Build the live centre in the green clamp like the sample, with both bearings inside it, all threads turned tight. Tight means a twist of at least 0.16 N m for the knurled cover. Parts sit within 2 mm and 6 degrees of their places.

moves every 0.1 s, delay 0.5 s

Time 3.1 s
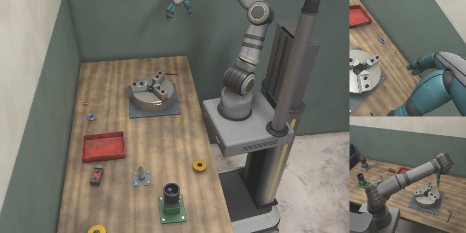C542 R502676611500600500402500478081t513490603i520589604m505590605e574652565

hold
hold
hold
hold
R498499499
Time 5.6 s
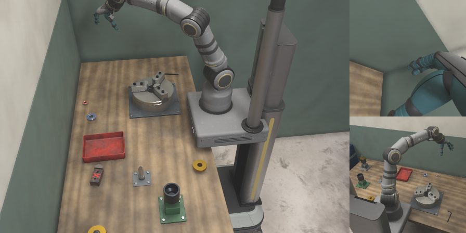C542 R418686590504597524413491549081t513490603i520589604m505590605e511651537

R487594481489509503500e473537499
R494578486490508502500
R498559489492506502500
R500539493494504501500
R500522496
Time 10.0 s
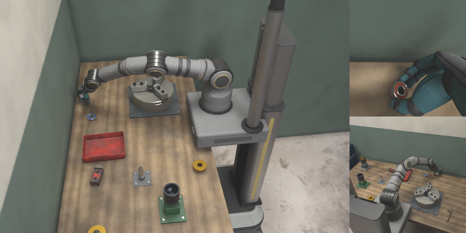C542 R390768572500600500428500570026t513520604i520557605m505558605e480690536

Rm500498499
R500498500t501511498i499493499m500496498
R502490498500498500500t501512497i499492498m500495498
R504479495500495500500
R511468485500491500500t501514496i499490497m500495498
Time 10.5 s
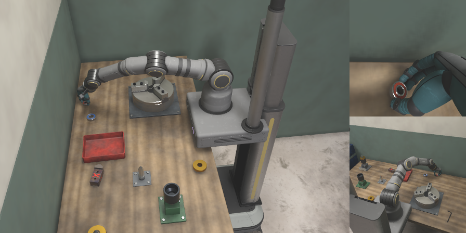C542 R390768572500600500428500570023t513520604i520556605m505555605e480690536

R519462475500488500500
R528462464500486500500t502513497
R533465455500484500500t503514496m500495498
R537470450500483499500t503516496i498489497m500494498
R539474447500482499500t503518495m499493498
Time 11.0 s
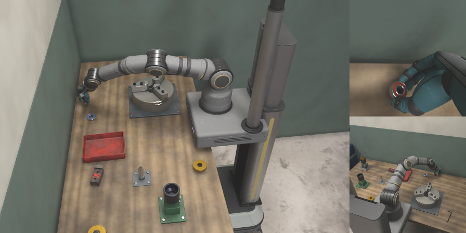C542 R391765571500600500426500567021t512522604i520556606m505554604e482685535

R541478446500482499500t503519494i497488496
R541480445500482499500
R542482445500482499500
R542484445500482499500
R542486445499483499500
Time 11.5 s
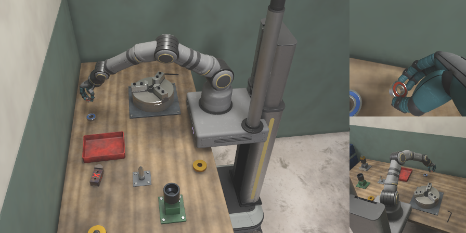C542 R402751555499600500414499551020t512522604i521555606m506553604e495665528

R542487444499483499500
R542488444499483499500
R542489444500482499500
R542489444500482499500
R542490444500482499500
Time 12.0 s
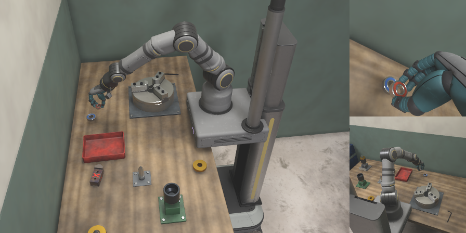C542 R419743533499600501404499528020t513522604i520556606m504553605e512653525

R542491444500483499500
R542492444500483499500
R542492444500483499500
R542492444499482500500t501513497i499490497m501497499
R542493444499482500500
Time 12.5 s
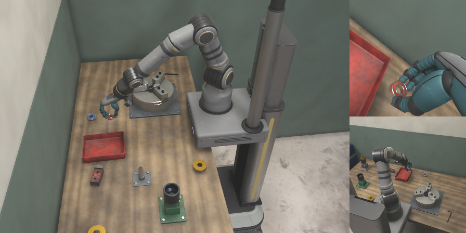C542 R435738510499600500400499503020t513522604i520556606m504553605e526647525

R542493444499482500500
R542494444500482499500
R542494444500482499500t502516496i499490497m500495498
R542495444500483499500t502518495i498489497
R542495444500483500500t502516496i498490497
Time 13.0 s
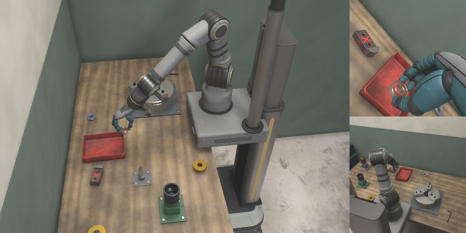C542 R452735487500600500402500479020t513522604i520556606m505553605e534644528

R542496444500482500500t503517495i498489497
R542496444499482500500t503519494i498487496m499494497
R541497444499482499500
R541497446499483499500
R539498449500484499500m500494498
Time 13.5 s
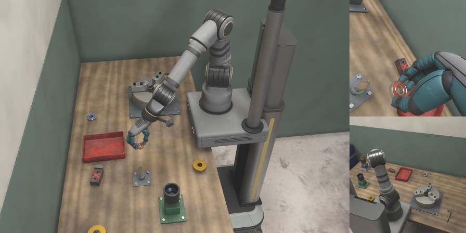C542 R469733464500600501410500456020t512522605i520556606m506553605e537644526

R535499453499485500500
R530500460499487500500
R524501468499489500500t502517495i498488496m500495498
R518502476499492500500t502513497i499490497m500497499
R512502484500494500500
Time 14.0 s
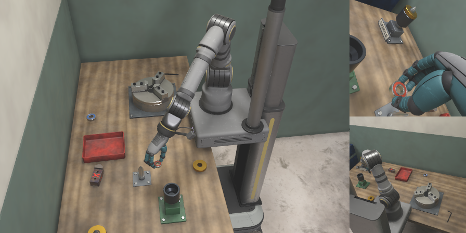C542 R485732441500600500423500436020t512522604i520556606m505553604e538647519

R507501491
R503500496t502514496i498490497
hold
hold
hold
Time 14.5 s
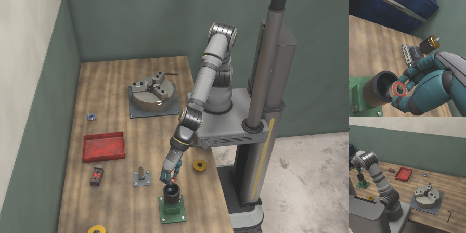C542 R496732427500600500435500424020t512522605i521556606m505553605e538649512

hold
hold
hold
R498500501
hold
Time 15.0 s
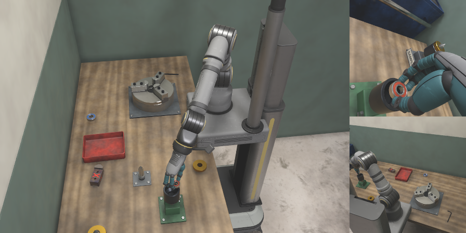C542 R498732425500600500436500423020t512522604i520556606m505553605e538650512

hold
R499499501
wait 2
R494504501
R490508500
R489512500
R491512500
R494511501
R496509501
hold
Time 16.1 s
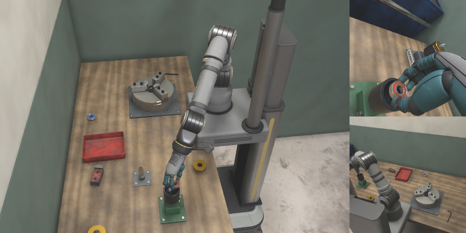C542 R497733425500600500436500423020t512522604i520556606m505553605e538650511

R499503501
hold
hold
hold
Rt502511498i498492498m500498500
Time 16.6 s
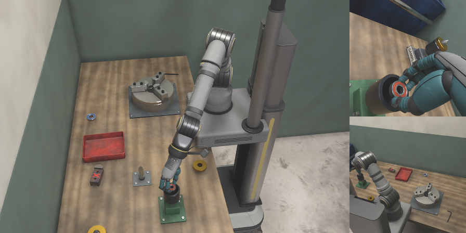C542 R494738424500600500436500423020t512522604i520556606m505553605e536652509

R499498501t501504500i499497500m500499500
R499497501t500499500i500501500m500501500
R499496501t500499500
R500495501t500498499i500502499m500502499
R499493501t500498500i500502500m500503500
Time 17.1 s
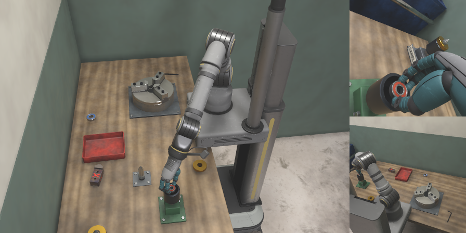C542 R494738425500600500436500423020t512522604i520556606m505553605e536652508

R497490504t500495500i500506500m500507500
R493489508499501500500t500496500
R485492518499503500500t500498500i500503500m500505500
R477497527500504500500
R469503537500505500500
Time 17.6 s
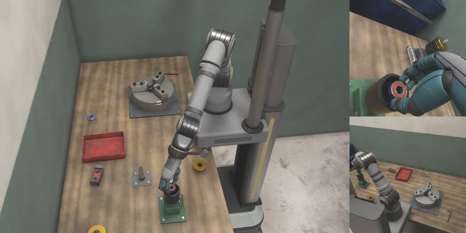C542 R494737425500600500436500423025t512519604i520558605m505556605e536651509

R464508543500506499500
R460511547500507499500
R460513548500507500500
R462514545500506500500
R466515541500505500500
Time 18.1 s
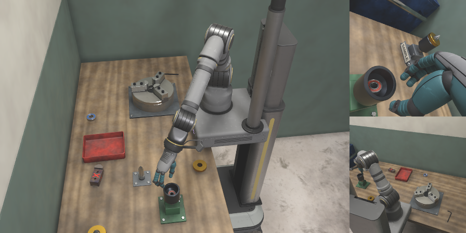C542 R488735432500600500434500425034t512516605i520563606m505562605e535649514

R471514535500505500500
R476513529500504500500
R482512522501503500500
R487511515500502500500
R493508509500502500500
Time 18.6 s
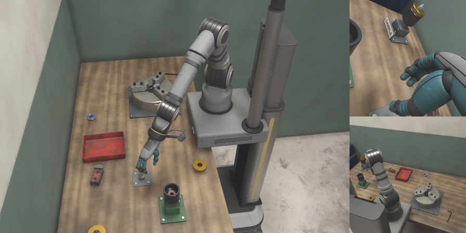C542 R473740450500600500427500431034t512516605i520563606m505562605e530647519

R496504505
hold
hold
hold
hold
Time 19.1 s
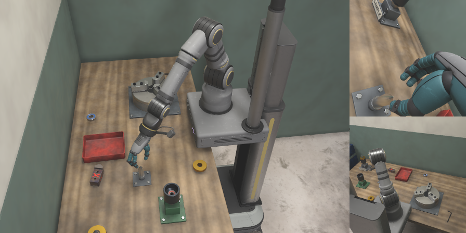C542 R466745458500600500424500434034t512516605i520563606m505562605e526648520

R501508501
R501516501
R501524501
R500526501
R500524501
R500519501
R500512501
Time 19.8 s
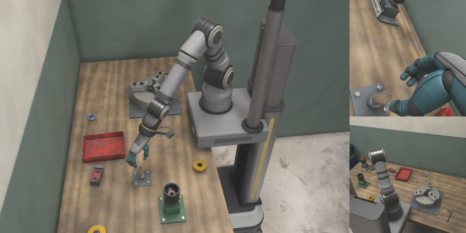C542 R466747459500600500424500435034t512516605i520563606m505562605e526649519

R499505501
hold
R499500501
hold
hold
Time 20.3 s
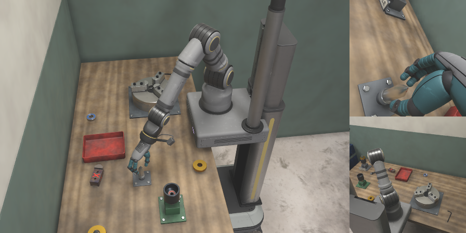C542 R466756459500600500424500435034t512516605i520563606m505562605e523652514

Rt500507500i500494500m500496501
hold
Ri500494500m500495500
Rt500505500i500493500m500494500
Rt500505500i500493500m500494500
Ri500493500m500495500
Rt500505500i499498500m501494500
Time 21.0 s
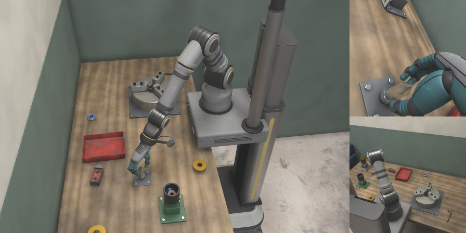C542 R466757459500600500424500435029t512518605i520560606m505561606e523652514

Rt500500499i499499499m501494499
Rt501502499i499496499m500499499
Rt501507498i499493498m500498498
Rt501512497i499492498m499497498
Ri499493498
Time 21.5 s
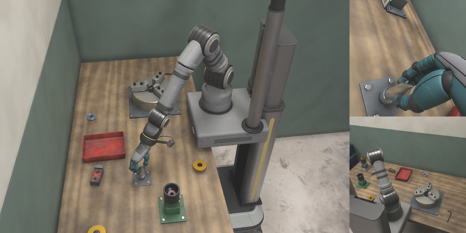C542 R466757459500600500424500435015t512525605i521552606m505553606e523652514

R500494501
R500484500500499500500
R504471496500498500500
R510460488500497500500
R518454479500496500500t502511497i499492498m500496499
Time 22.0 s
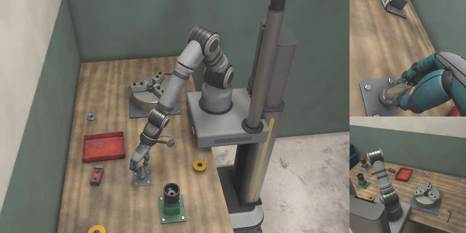C542 R466757459500600500424500435013t512525605i520551606m505551605e523652514

R526452470500495500500t502513496i498491497
R532454464500494500500t502514496m500495498
R535457459500494500500
R537461456500494500500
R538465455500494500500
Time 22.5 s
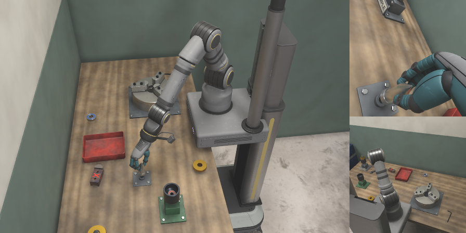C542 R468748456500600500426500433013t512526604i521551606m505551605e527648519

R539471455500494500500
R538477457500494500500
R532488463500495499500
R523503473
R514514484499498500500
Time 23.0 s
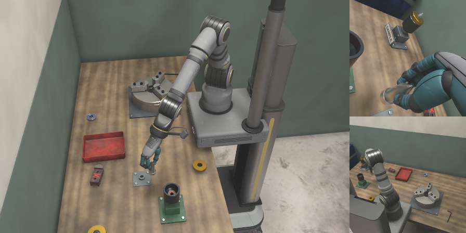C542 R481731441500600500431500428012t512526604i520551606m505550605e534647520

R507518493499499500500
R503515498
hold
hold
hold
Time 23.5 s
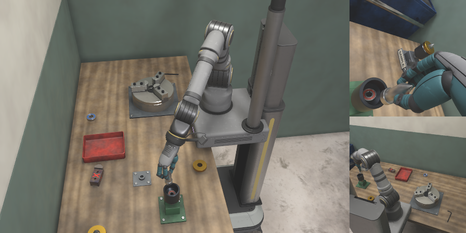C542 R493726425500600501436501423012t512526604i520551606m505550605e536649514

hold
R499499501
hold
R499501501
R499504501
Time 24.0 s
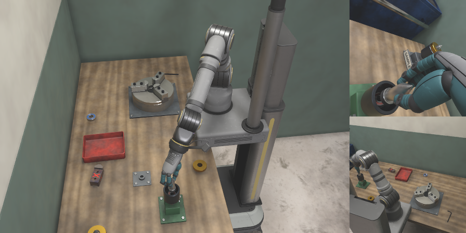C542 R495730424500600500437500423012t512526604i520551606m505550605e536650512

R499506500
R499507500
R499506500
R499506501
R499507501
R499507501
R499507501
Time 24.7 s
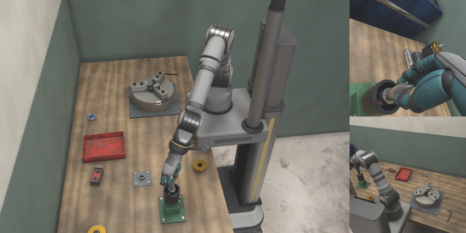C542 R495732424500600500437500423012t512526604i520551606m505550605e536650511

R499507501
R499499501
hold
Rt503513496m500497499
hold
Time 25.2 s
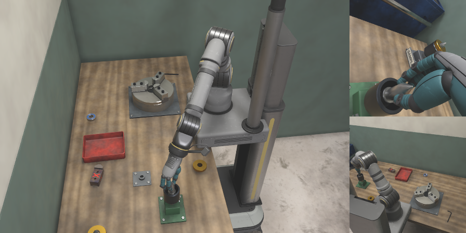C542 R495735424500600500437500423012t512526604i520551606m505550605e536651510

hold
hold
R499497502
R499495502
R499492502
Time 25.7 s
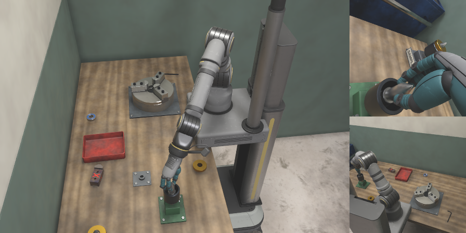C542 R494735424500600500437500423012t512526604i520551606m505550605e536651510

R499490501
R499489502
R498490503
R497492505
R496494506
hold
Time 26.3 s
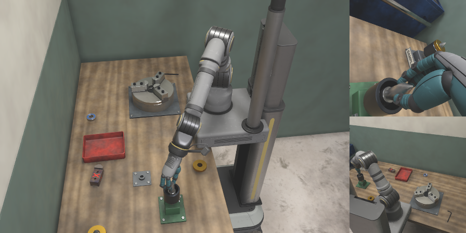C542 R494734424500600500437500423012t512526604i520551606m505550605e536650511

hold
hold
hold
R499500501
R499502501
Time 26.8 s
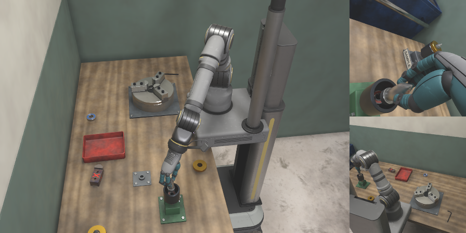C542 R494731425500600500437500423012t512526604i520551606m505550605e536649513

R499505501
R499506501
R499507501
R499507501
R500506501
R500505501
R499499501
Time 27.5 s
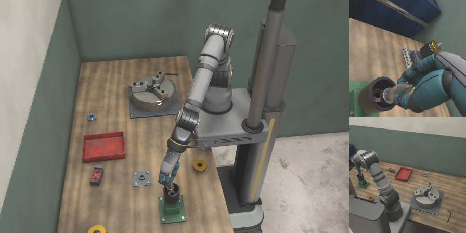C542 R493732425500600500437500423012t512526604i520551606m505550605e536650512

hold
hold
hold
hold
hold
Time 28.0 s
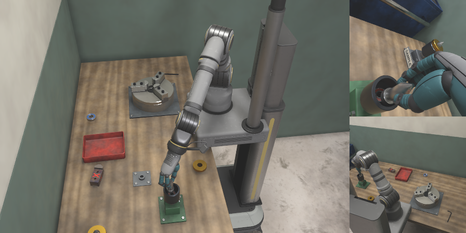C542 R493733425500600500437500423012t512526604i520551606m505550605e536650512

R501496500
R502493498
R503491497
R502492497
hold
R500497499
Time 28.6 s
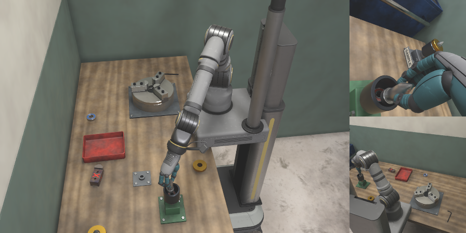C542 R493733425500600500437500423012t512526604i520551606m505550605e535650512

hold
hold
hold
R499499502
R498501504
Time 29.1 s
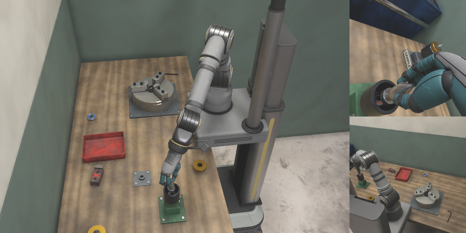C542 R494731424500600500437500423012t512526604i520551606m505550605e536650512

R497503507
R497504506
R498505504
R499506502
R499506502
R499506501
R499506501
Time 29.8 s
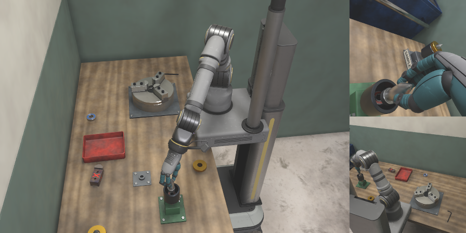C542 R494731425500600500437500423012t512526604i520551606m505550605e536650512

hold
R499504502
R499503502
hold
hold
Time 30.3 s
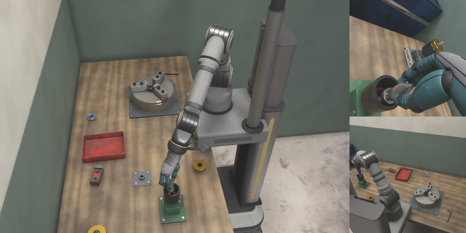C542 R494733426500600500437500423012t512526604i520551606m505550605e536650512

hold
hold
R499504502
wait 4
R499504502
R499505502t501513496i498490497m500498499
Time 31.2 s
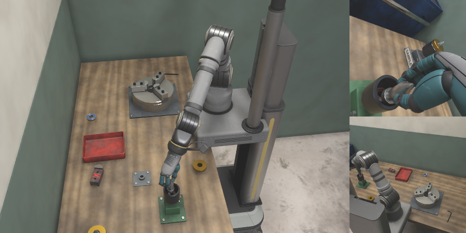C542 R494734426500600500437500423012t512526604i520551606m505550605e536650512

R498506502
hold
R498505502
hold
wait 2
Rt504519493i498487495m500494498
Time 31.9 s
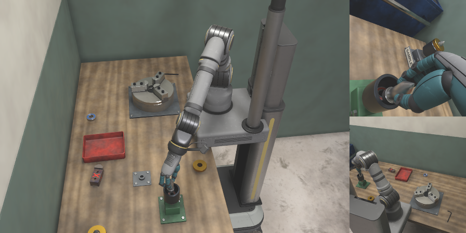C542 R494735426500600500437500423012t511527604i521551606m505551605e536650511

Rt505524491i497485494m500491497
hold
R499504501
Rt505524490i496485494
R499505501
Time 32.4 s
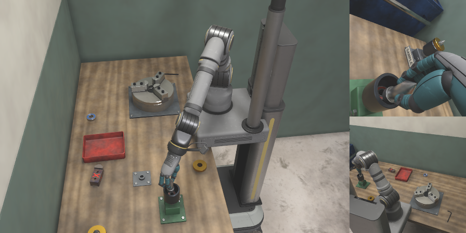C542 R494735426500600500437500423011t511527604i521551606m505551605e536650511

R499506501
hold
hold
R500507502t506527488i496482493m499489495
Rt507530485i496480491m499487493
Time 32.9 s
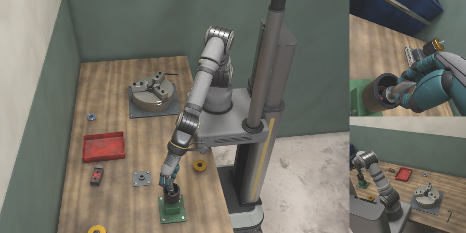C542 R493735426500600500437499423010t511527604i521551606m505550605e536650511

Rt507531485
R499508502m500487494
R499508501i500477490m500489495
R499509501
Rt500531484i501476489m500492496
R499507501m501499500
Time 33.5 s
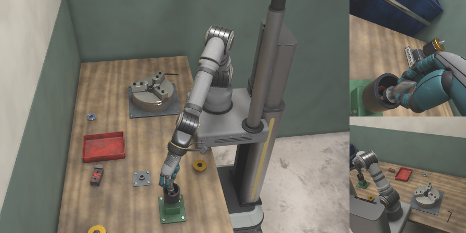C542 R494735426500600499437499423011t511528604i517552606m504550605e536650511

Rt503528486m501503502
Rt504526487i495472488
hold
hold
Rt503520491i495478492m500503503
